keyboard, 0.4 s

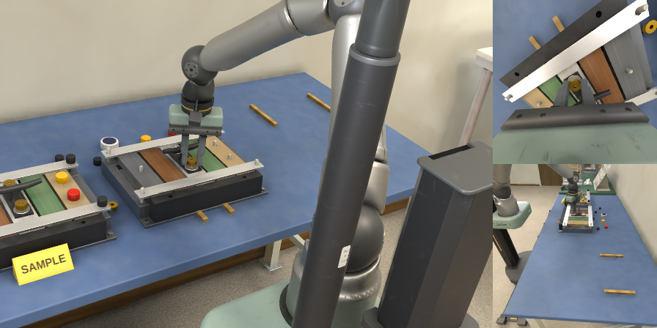R -37 732 1197, -1 100 -1, -99 -1 -11, 22. Base. Camera 1592, 6 52 85, 99 -11 0

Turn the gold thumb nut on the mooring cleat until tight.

> s1 e45 x12
